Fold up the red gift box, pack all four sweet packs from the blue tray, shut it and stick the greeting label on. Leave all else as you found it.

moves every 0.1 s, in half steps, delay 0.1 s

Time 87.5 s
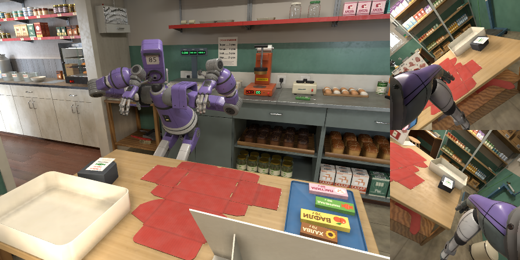C520 R413594586500600500456500410096t515488623i521606624m504606625r487607622e354568623 L511584552500600500544500590096t515512623i521394624m504394625r487393622e555595603

hold
R500496500 L500496500
R500484502e502486502 L500484502e500486500
R502468502e503470506 L500470502e500472502
R502458502e503462506 L502458502e502460502
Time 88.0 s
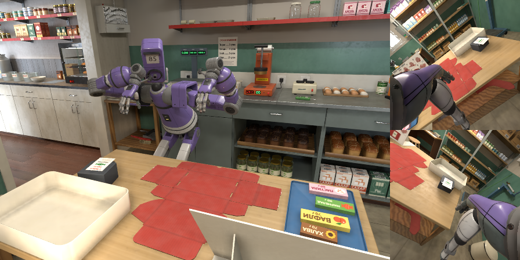C520 R413590586500600500456500410096t515488623i521606624m504606625r487607622e354565624 L511580552500600500544500590096t515512623i521394624m504394625r487393622e555592603

R500450500e505458507 L502448500e502448504
R500446500498500500500e505456507 L500446500498500500500e504444504
R500452500e503458506 L498452500e503450506
R500456500e503460506 L500456500e502454504
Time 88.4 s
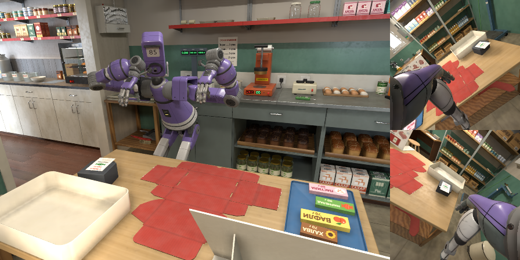C520 R414579587500600499456499410096t515488623i521606624m504606625r487607622e355555625 L511569552500600499544501590096t515512623i521394624m504394625r487393622e555580604

R500458498e503460506 L500458500e502456504
R500460498e504464504 L500460500e502456504
R500460500e504464504 L500460500e502456504
R500458500e504462504 L500460498e502456504
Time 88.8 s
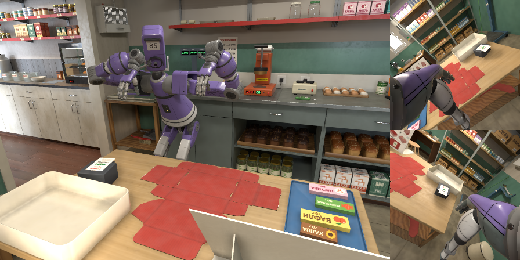C520 R414570586500600499456499410096t515488623i521606624m504606625r487607622e355547626 L512560552500600499544501590096t515512623i521394624m504394625r487393622e555571605

R498458500e502462504 L500458498e502454504
R498462500e502464504 L500460500e502456504
R498470500e499466506 L500468500e502466502
R500486498502500500500 L498484498502500500500e500480500
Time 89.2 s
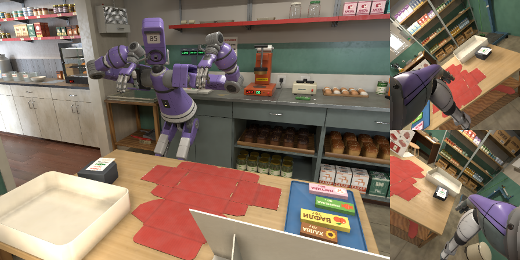C520 R413562586500600499456499410096t515488623i521606624m504606625r487607622e356539628 L512552552500600499544501590096t515512623i521394624m504394625r487393622e556562606

L498496498
hold
hold
hold
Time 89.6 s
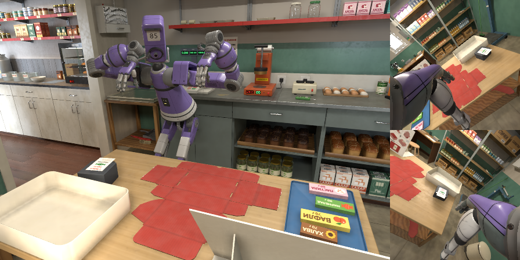C520 R413562586500600500456500410096t515488623i521606624m504606625r487607622e356539628 L511552552500600500544500590096t515512623i521394624m504394625r487393622e556561606

hold
hold
B501502500
B501505500
B502508500
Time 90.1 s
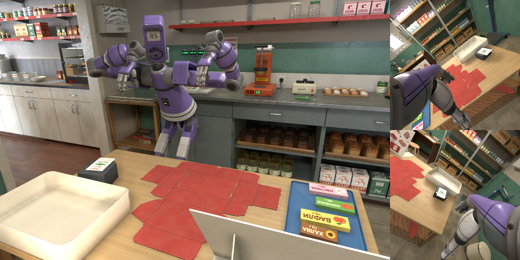C520 R414562586500600500456500410096t515488623i521606624m504606625r487607622e356539627 L512551551500600500544500590096t515512623i521394624m504394625r487393622e556561605

B503510501
B503513501
B504515501
B504518501
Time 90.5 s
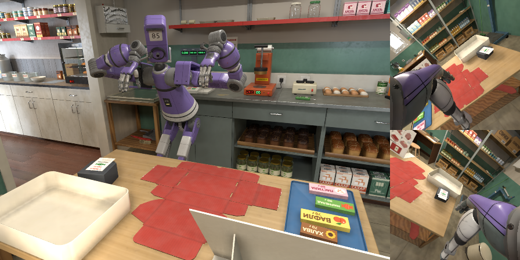C520 R418562582500600500457500410096t515488623i521606624m504606625r487607622e361539623 L516551548500600500543500590096t515512623i521394624m504394625r487393622e561561602

B505520501
B506522501
B506524501
B507526502
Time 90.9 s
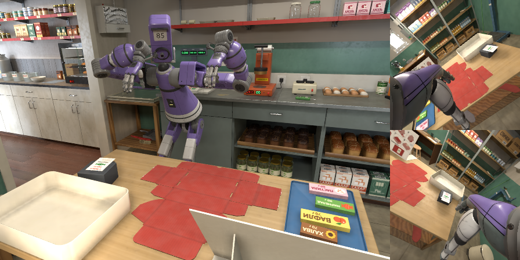C520 R426562576500600500457500410096t515488623i521606624m504606625r487607622e368539617 L524551542500600500543500590096t515512623i521394624m504394625r487393622e569561596

B507528502
B508530502
B508531502
B509534502
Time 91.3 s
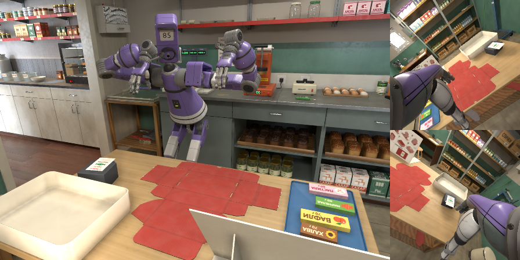C520 R437562567500600500457500410096t515488623i521606624m504606625r487607622e379539608 L535551534500600500543500590096t515512623i521394624m504394625r487393622e579561588

B509535502
B509536502
R500500500 B509536502
B510537502
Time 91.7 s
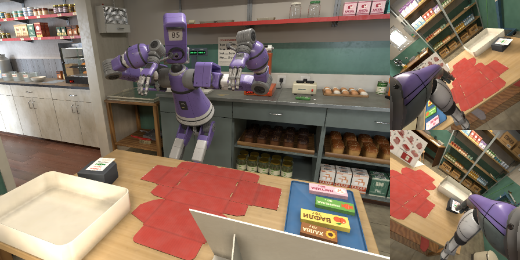C520 R450562556500600500458500409096t515488623i521606624m504606625r487607622e392539597 L549551524500600500542500591096t515512623i521394624m504394625r487393622e592561578

B510538502
B510540502
L502502498 B510540502
B511541502
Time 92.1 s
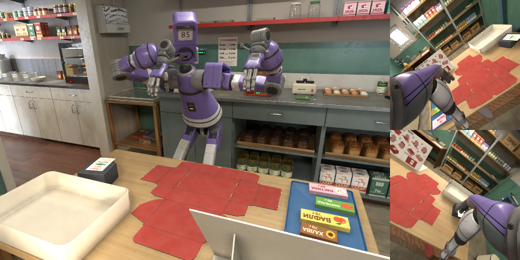C520 R464562545500600500458500409096t515488623i521606624m504606625r487607622e405539585 L563552513500600500541500591096t515512623i521394624m504394625r487393622e606561568

B511541502
B510540503
B510539503
B510540502
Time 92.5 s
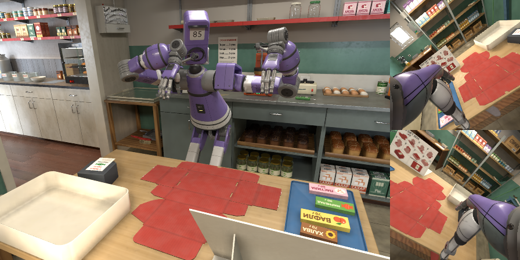C520 R479562533500600500459500409096t515488623i521606624m504606625r487607622e420539573 L578552502500600500541500591096t515512623i521394624m504394625r487393622e621561557

B510539502
B510539502
B509537502
B509536502
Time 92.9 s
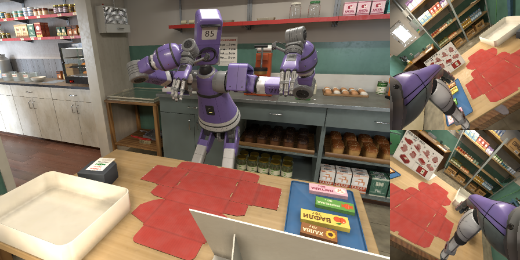C520 R493562522500600500460500408096t515488623i521606624m504606625r487607622e434539562 L592552492500600500540500592096t515512623i521394624m504394625r487393622e635561547

B509535502
B509534502
B508532502
B508531502
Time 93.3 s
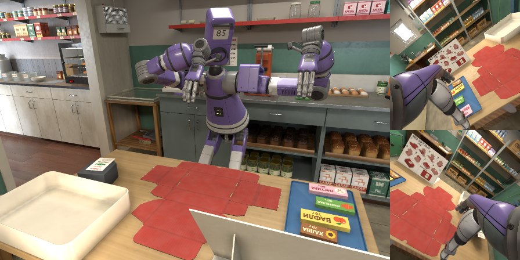C520 R506562513500600500460500408096t515488623i521606624m504606625r487607622e446539552 L605552483500600500540500592096t515512623i521394624m504394625r487393622e647561539

B508528502
B507527501
B506525501
B506523501
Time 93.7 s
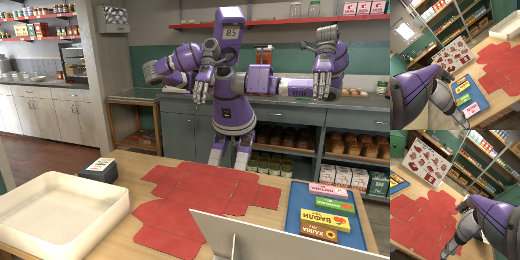C520 R516562505500600500461500408096t515488623i521606624m504606625r487607622e456539544 L615552475500600500539500592096t515512623i521394624m504394625r487393622e657561532

B505520502
B505518501
B504515501
B503513501
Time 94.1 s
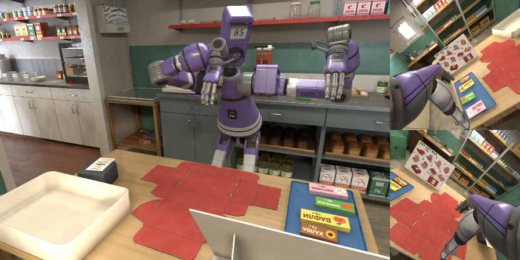C520 R522562500500600500461500408096t515488623i521606624m504606625r487607622e463539539 L622552471500600500539500592096t515512623i521394624m504394625r487393622e664561527

B503511501
B502508500
B501505500
hold
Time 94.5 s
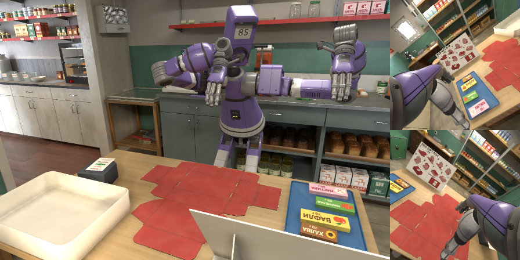C520 R526562498500600500461500408096t515488623i521606624m504606625r487607622e466539536 L625552468500600500539500592096t515512623i521394624m504394625r487393622e667561525

hold
hold
hold
hold
hold
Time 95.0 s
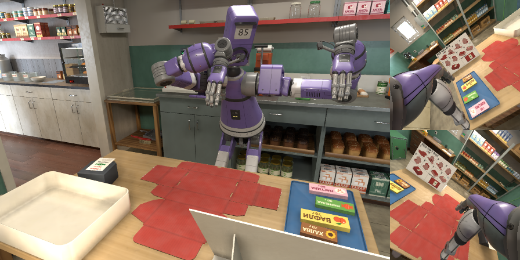C520 R526562498500600500461500408096t515488623i521606624m504606625r487607622e466539536 L625552469500600500539500592096t515512623i521394624m504394625r487393622e667561525

Li499500500m500508500r500502501
Li497500500m500530494r500525500
Li495500500m501553474r501555484
Li495500500m502550454r502558458
Lm502528458r502536447
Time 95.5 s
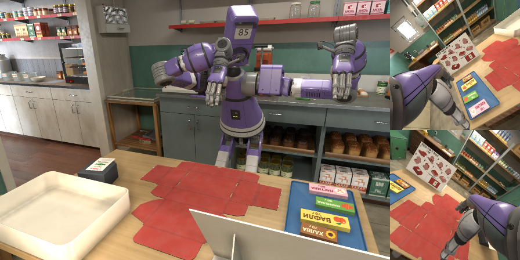C520 R526562498500600500461500408096t515488623i521606624m504606625r487607622e466539536 L625552469500600500539500592080t515512623i517395624m505440608r488438613e667561525

Lr501510466
Lr501501485
Lr501500495
Lm500500499
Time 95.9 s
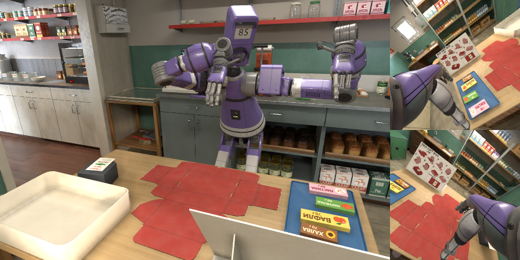C520 R526562498500600500461500408096t515488623i521606624m504606625r487607622e466539536 L625552469500600500539500592072t515512623i515395624m506456575r490459568e667561525

hold
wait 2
Ri498500500m500487500r500495501
Ri496500500m500461491r500472499
Ri495500500m501444468r501440477
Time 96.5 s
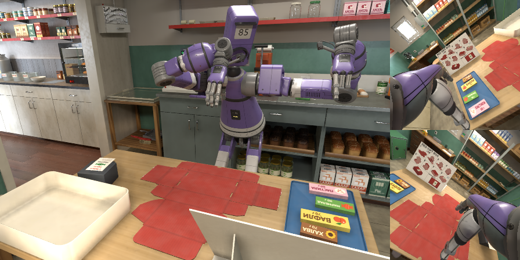C520 R526562498500600500461500408096t515488623i520606624m504597625r487603622e466539536 L625552469500600500539500592072t515512623i515395624m506456574r490459566e667561525

Rm502455454r502443452
Ri498500500m502479461r506470452
Rr502493470
Rr500499489
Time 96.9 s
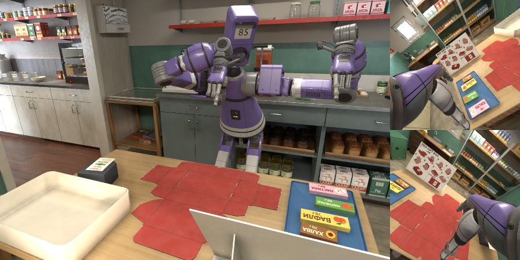C520 R526562498500600500461500408071t515488623i516605624m506544577r490541574e466539536 L625552469500600500539500592072t515512623i515395624m506456574r490459566e667561525

Rr500500495
hold
hold
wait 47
R478520500502484500500e468500525 L482526494500516500500t500495502i500511502
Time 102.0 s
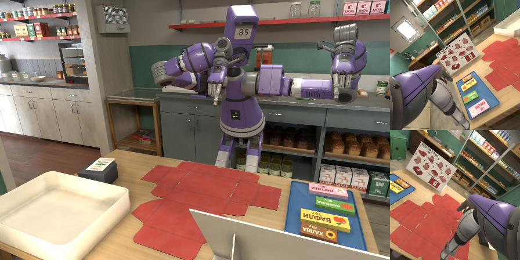C520 R526562498500600500461500408072t515488623i515606624m506544575r490541566e466539536 L625552469500600500539500592072t515512623i515395624m506456574r490459566e667561525

R454542500504468502500e429508554 L465552489500532502500t500490501i500516500
R432558500506454503500e411530570 L447576481500546504500t500489501i500515496
R424566501506446501500e406558580 L440586478498556504500t500489500i500512489
R418572501506442501500e416578583 L438596478498560504500t500490495i501511484e492532497
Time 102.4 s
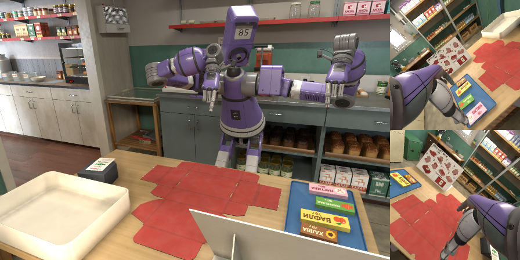C520 R515571498498600503486503401072t515488623i515606624m506544575r490541566e449545550 L617564466498600500562501579052t515501624i515413622m506456574r490459566e665571523

R418574501506444503500e433584578 L438594480498558504500t500489488i500504493e487538491
R418574501508444503500 L440594480500558504500t500488484i500503494e484532482
R420572501508442503500 L438592476498560504500t500491493i500503497e480522476
R420572501506442503500 L440594476498558504500t500491503i502511494m500500498r500500498e469532467
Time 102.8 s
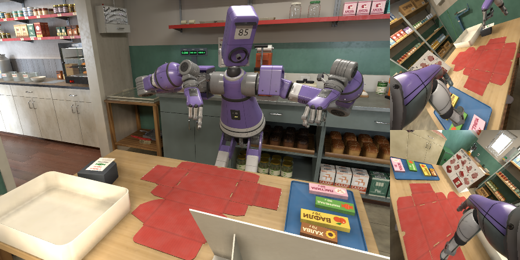C520 R497587498494600507528508404072t515488623i515606624m506544575r490541566e437560566 L604584461496600500590503544032t516486611i516421609m506456574r490459566e662576520

R420574501506444503500 L438594478497558506500t500500499i500500499m500501500r499500500
R420574501506444503500 L438594476498558504500t500499497i500501500
R420572499506442503500 L438594476498558504500t500503494i499495501m500500501r500500501
R420572501506442503500 L438594478498558504500t500501496
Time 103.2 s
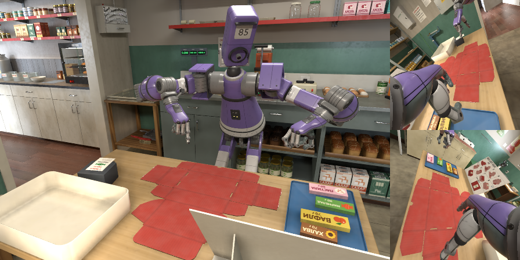C520 R480603498490599508565513425072t515488623i515606624m506544575r490541566e434568575 L590605456493600501600507502026t516482610i516425607m506457574r490459566e648589509

R424574501506444505500 L440596480498556502500
R436586500506452505500 L443602487498546502500
R452598500504464502500 L450606493498534502500
R474590502502482502500 L468592501498518500500
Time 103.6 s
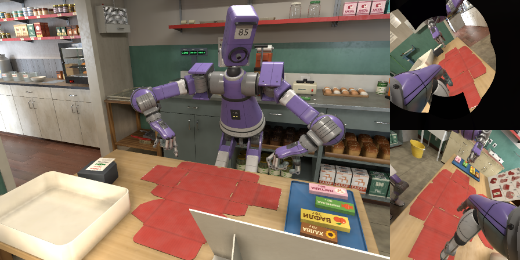C520 R464621498485599508588517455072t515488623i515606624m506544575r490541566e436576574 L577627453492600504593509464029t516483607i516423607m506457574r490459566e632598502

R492572501500494502500e504518498 L480572504
R502540500e502508500 L492540503
L498514502
hold
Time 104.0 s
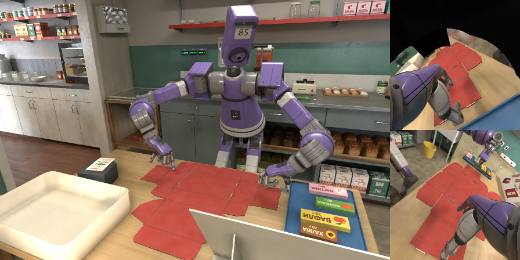C520 R462634498484599507590517460072t515488623i515606624m506544575r490541566e437578574 L573640454492600504591509459029t516483607i516423607m506456574r490459566e629602503

hold
R500516502
R500532504
R500538504
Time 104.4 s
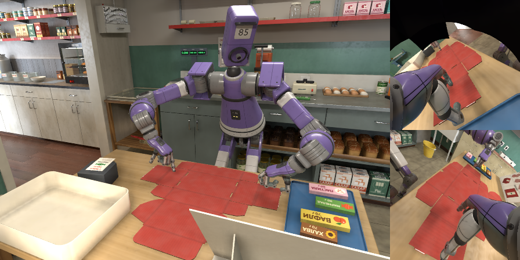C520 R462636499484598507590517460072t515488623i515606624m506544575r490541566e437580574 L573640454492600503591508460029t516483607i516423607m506456574r490459566e629602503

R498534504
R495522508
R489514513
R487512515
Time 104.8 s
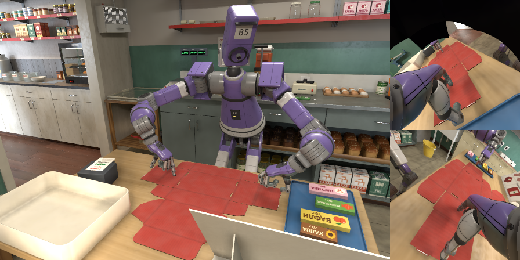C520 R462640500485599506590516460073t515488623i514608623m506544575r490541566e437581576 L573640454492600503591508460029t516483607i516423607m506456574r490459566e629602503

R486510517i502496502
R486510519i503493503
R486508519i503491504
R489508513i503489505
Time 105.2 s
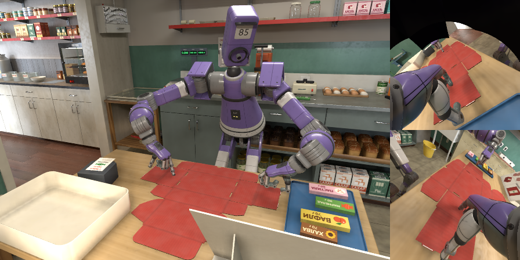C520 R460641502486599506590515459075t515488623i513613621m506544575r490541566e436581579 L573640454492600503591508460029t516483607i516423607m506456574r490459566e629602503

Ri503488505
Ri503487505
Ri503487505
Ri503487505
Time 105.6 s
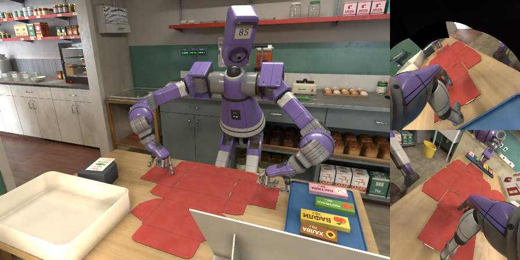C520 R459640503486599506590515460074t515488623i515610622m506544575r490541566e436581579 L573640454492600503591508460029t516483607i516423607m506456574r490459566e629602503

Ri503487505
Ri502487504
hold
hold
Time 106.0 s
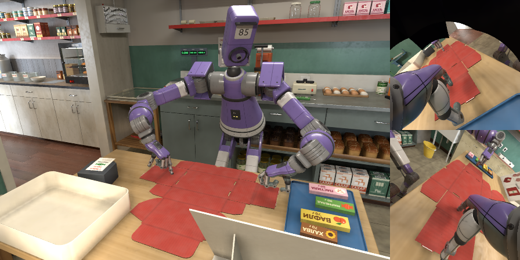C520 R459640503486599505590515460070t515488623i516603625m506544575r490541566e436581579 L573640454492600503591508460029t516483607i516423607m506456574r490459566e629602503

hold
Ri501495501
R491510505t500505502i500493501
R489502507t500511501i499490500 L498500502
R487492507t500512501i499490500 L498502502
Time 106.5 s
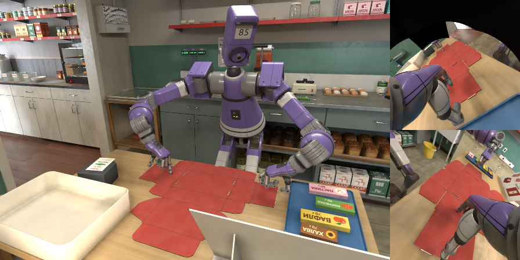C520 R459640503486599506590515460066t515490624i516599626m506544575r490541566e435581580 L573640454492600503591508460029t516483607i516423607m506456574r490459566e630602503

R492480503t500511500 L500502502
R494472501500500502500i500492491 L500502504
R491470505498500496500t500503497i501489483 L500502504
R487482511497498492500t500506493i501491484 L500502504
